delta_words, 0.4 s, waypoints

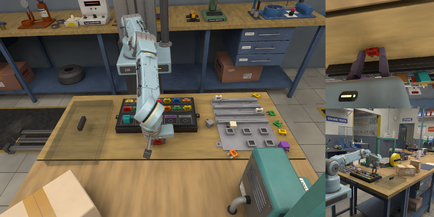R -64 608 497, -1 98 19, -100 0 -8, 34. Base. Camera 1485, -3 66 75, 100 5 0

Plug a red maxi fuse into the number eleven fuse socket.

R down 1 close 18 B500500500
